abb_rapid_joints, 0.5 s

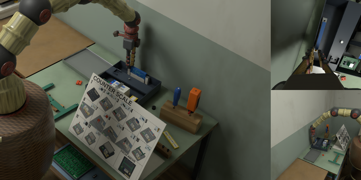R joints 19 53 26 55 0 44 69, 734 -246 83, 2 -1 -100, -100 -4 -2, 16. Torso joints 409. Base. Camera -845 -790 1367, 72 22 -66, 36 -93 8
MoveAbsJ [19.4,53.3,26.0,54.9,0.0,44.2,68.6], vmax, fine, tool0;
g_MoveTo 16.3;
Set_torso [409.4];
Set_base [0.0,0.0,0.0];

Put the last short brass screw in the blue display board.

MoveAbsJ [23.3,44.9,28.8,62.2,0.2,42.5,65.3], vmax, fine, tool0;
g_MoveTo 20.4;
Set_base [-0.1,0.0,0.0];
